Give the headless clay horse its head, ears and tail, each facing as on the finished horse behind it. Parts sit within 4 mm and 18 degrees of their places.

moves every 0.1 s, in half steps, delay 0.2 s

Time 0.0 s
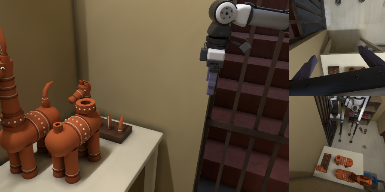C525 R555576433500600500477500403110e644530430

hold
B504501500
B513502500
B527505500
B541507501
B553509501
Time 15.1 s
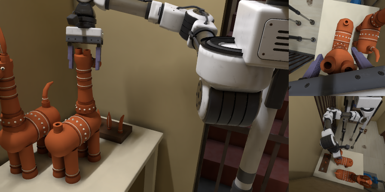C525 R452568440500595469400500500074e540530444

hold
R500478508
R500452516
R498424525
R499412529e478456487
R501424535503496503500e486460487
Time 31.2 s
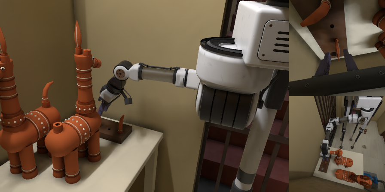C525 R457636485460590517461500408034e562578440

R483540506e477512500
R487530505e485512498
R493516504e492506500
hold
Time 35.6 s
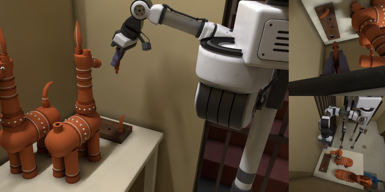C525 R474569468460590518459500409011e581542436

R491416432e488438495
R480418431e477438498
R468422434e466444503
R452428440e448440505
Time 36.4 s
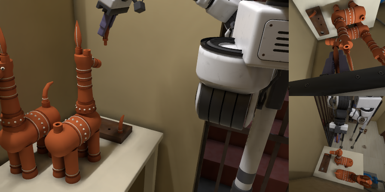C525 R462537443461590518458500409011e566519437

R468526502e478510510
R488520501e495510505
R496508501e501504502
Re502500499
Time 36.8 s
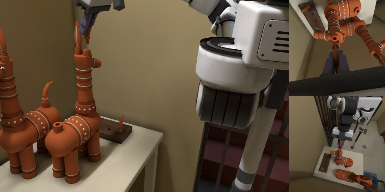C525 R452540442461590519457500410011e560519439

hold
hold
R500504500
R501508502
R501512502
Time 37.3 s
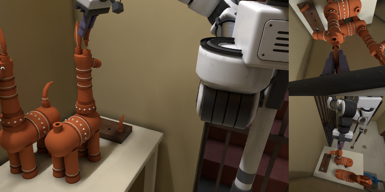C525 R452541442460590519457500409011e560519439

R502512501
R502510499
R500510500
R500510500
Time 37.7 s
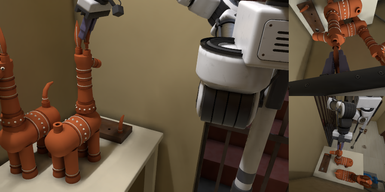C525 R452543442460590519458500409011e560520439

R500510500
R500510500
R500512500
R500512500
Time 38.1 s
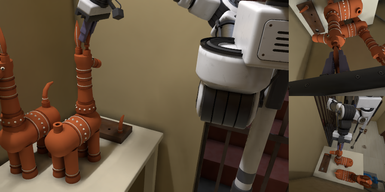C525 R452545442460590519457500410011e560521439

R500510500
R500510500
R500510500
hold
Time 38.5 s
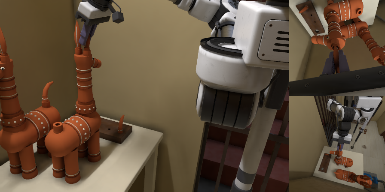C525 R452547442460590519458500409011e561523440

hold
hold
R500500500500500500500
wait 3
R500500500500500500516
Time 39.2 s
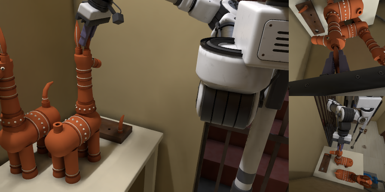C525 R452548442460590519457500409011e561523440

hold
hold
hold
hold
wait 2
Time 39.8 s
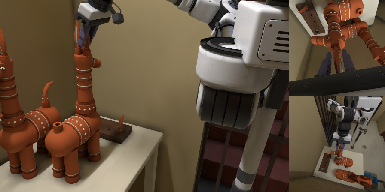C525 R452548442460590519457500409027e561523440

hold
R517488494
R537474484
R556456475
R565452473498502499511e548484479
R566466485493508498500e550488479
R565490502489516497500e549500481
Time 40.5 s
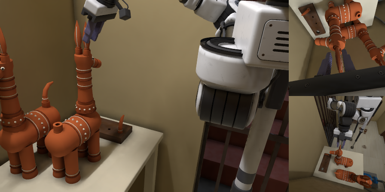C525 R460541439460590519457500410027e568521437

R553522519485526498500e542514487
R540546535483534498500e535522491
R526564543484536500500e526524495
R518570545484536500500
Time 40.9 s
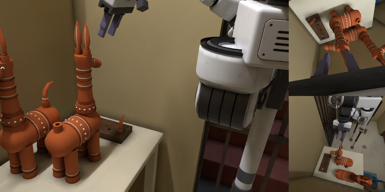C525 R472541440464592517445494416038e577523434

R510576545484536500500
R506580548484538500500
R504582547482536501500e502530506
R504582547481536499500
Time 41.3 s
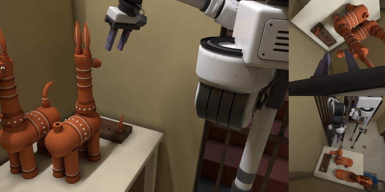C525 R476556449468593515426485435038e580530435

R503584545483536496500
R501586545483536496500
R501586543482534494500e487530512
R501586543482534492500e481526513
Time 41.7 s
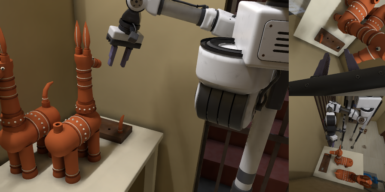C525 R476573459472596510412479458038e579537437

R502586541481534490500e477528514
R504588540481534490500e473534515
R506588538481534489500e472534513
R508590537482532486500
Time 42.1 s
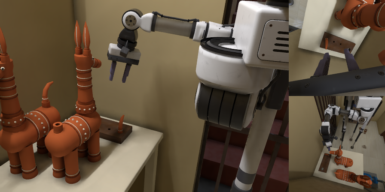C525 R477591467479598503403480484038e574543440

R509594535481532484500
R508596531481530484500
R508600525483528484500e459542511
R509598518486522485500e465540507
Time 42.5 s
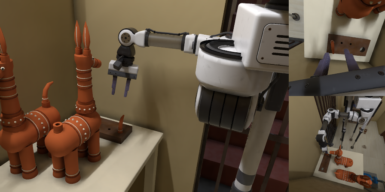C525 R478610475489599493401489509038e566551443

R507580511491514490500e472532505
R503560503497508495500e488526501
R500526500
hold
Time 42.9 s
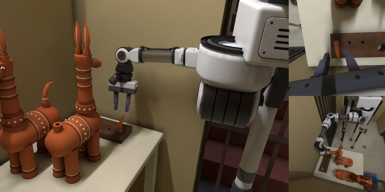C525 R480629478496599485403500523038e560558444

hold
hold
R499514498
R498530494
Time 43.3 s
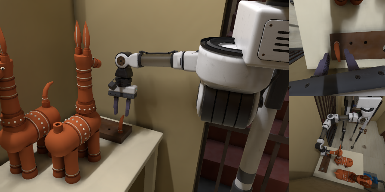C525 R480631478496599485403500524038e560559444

R497548488
R497556488
R497558488
R498550492
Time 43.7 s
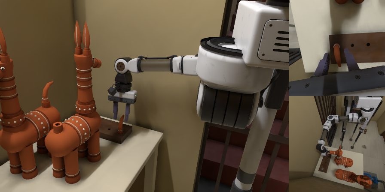C525 R479639476496599485403500524038e560564443

R498538494e494514500
R499528496
R499516498
hold
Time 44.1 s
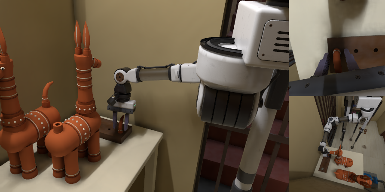C525 R479648474496599485403500523038e559568443

hold
R500498500500500500471
hold
R500500500
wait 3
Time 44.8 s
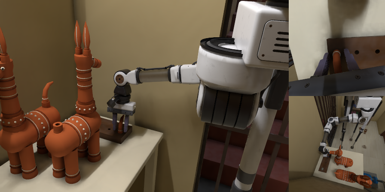C525 R479649474496599485403500524034e559568443

hold
hold
R500500500500500500493
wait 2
R500480500
R502456499
R502430501
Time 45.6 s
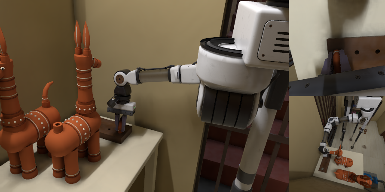C525 R479649474496599485403500524016e559568443

R500420500e509458504
R500428500e503456505
R499448498
R500472500
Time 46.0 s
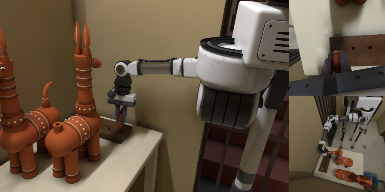C525 R479634474496599485403500524016e561560444

hold
hold
hold
R503488481500490500500
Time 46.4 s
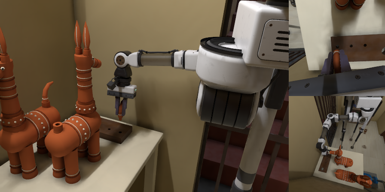C525 R479629474496599485403500524016e561558444

R508474461500478500500
R520460443500462500500
R531452434498450501500
R536448431500442500500
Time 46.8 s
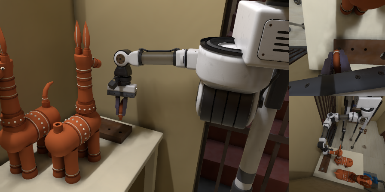C525 R481625468498599485400500509016e565556443

R535446429499438498500e535462491
R531448430499438498500
R526450433498438499500
R522454434498438499500e514468492
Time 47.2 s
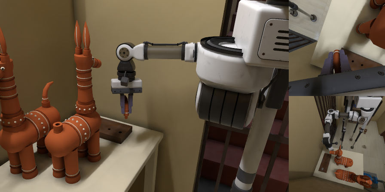C525 R488614454505599486405500468016e572549441

R515454436500438500500
R508454436500438500500
R501454440498438501500
R493460442498440499500
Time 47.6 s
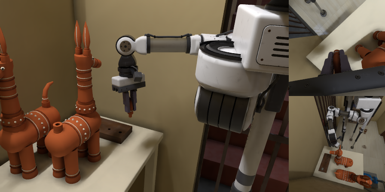C525 R491604440510599490428500431016e575544439

R485462444499440498500e470476510
R475464444500438500500e460476512
R470468448500438500500e452482514
R461474452500440500500e442488515
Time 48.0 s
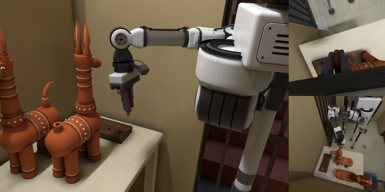C525 R488596429514599495464500407016e569539441

R452474457500440500500e433466511
R444476461500440500500e427450506
R439478462500440500500e421462506
R431484466500438500500e415486507
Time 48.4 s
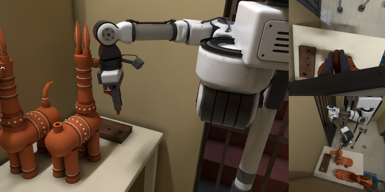C525 R479591420516599501507500400016e556533443

R424488470500438500500e411500507
R417492474501440502500e410504503
R413496477499440502500e413504498
R410502480500440500500
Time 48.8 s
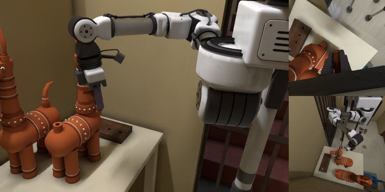C525 R463588413514599508548500412016e538531444

R407506485500440500500
R406514487501442502500
R411522492501446502500e428516486
R433528497501460502500e449512488
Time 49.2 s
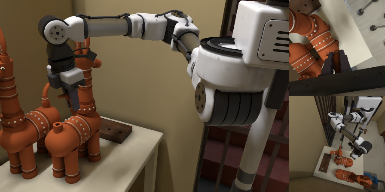C525 R445589410510599512580499440016e520534442

R459528500501476502500
R482518501501490502500
hold
R500500500
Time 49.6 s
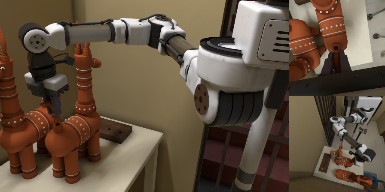C525 R435594409507599514591500458016e512536440

hold
hold
R503502503
R503506505
R504508507
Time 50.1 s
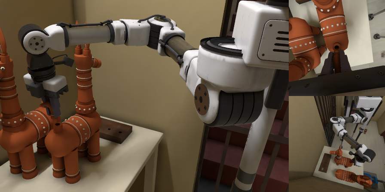C525 R435595409507599515591500458016e512536441

R504506507
R504506507
R503508505
R501510504
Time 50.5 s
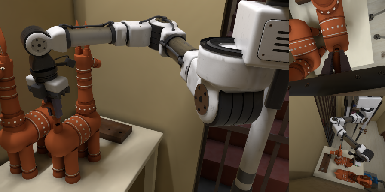C525 R436596411507599514591500458016e513537441

R501510502
R500510500
R500510500
R500510500
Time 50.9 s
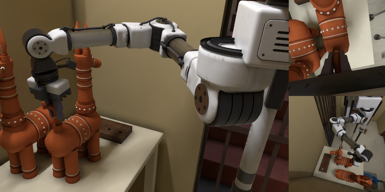C525 R436598411507599515591500458016e513539441

R500512500
R500512500
R500510500
R500510500
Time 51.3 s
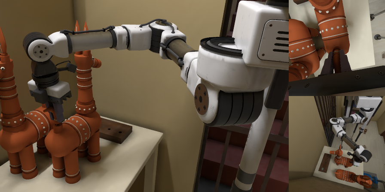C525 R436601411507599515591500458016e513540442

R500510500
hold
R500500500
hold
